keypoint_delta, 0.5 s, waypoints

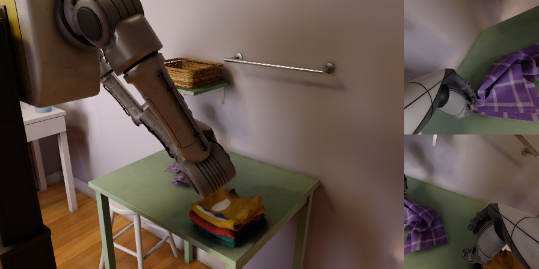R -13 488 1078, -3 100 6, 90 0 43, 42, tips 14 22 134, 25 80 135, 6 80 135, -12 80 131. L -93 622 1383, 0 100 0, -99 0 -15, 0, tips 19 -51 131, 27 -62 136, 5 -58 135, -11 -53 131. Base. Camera 662, 0 36 93, 100 0 0

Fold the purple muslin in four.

R501500500497500498505500502t500500500i500500500m500500500r500500501 L501499500501500500501500500t502481490i495520492m501507496r500500500 B500500500
